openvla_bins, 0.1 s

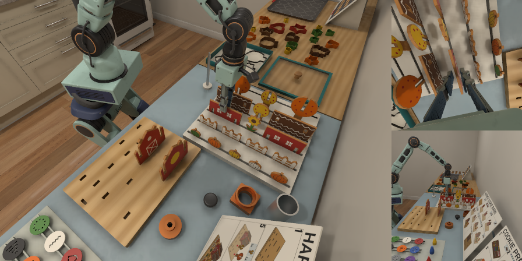R 110 -96 725, 1 61 79, -56 66 -50, 22. Base. Camera 609, 0 -61 -79

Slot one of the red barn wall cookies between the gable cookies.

128 130 131 128 128 128 40 128 128 128
